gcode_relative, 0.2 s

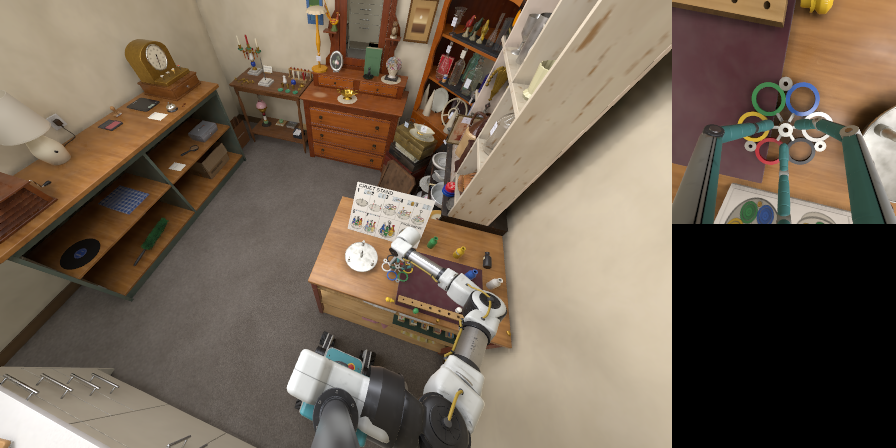R 608 -116 839, 1 -7 -100, 27 96 -7, 37, tips 0 -25 199, 22 12 199, -22 12 200. Base. Camera 45 19 1971, 51 20 -84, 37 -93 0

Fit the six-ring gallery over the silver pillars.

G91 G1 X0.2 Y0.3 Z-11.1 A0.0 B0.1 C-0.5 S37.1
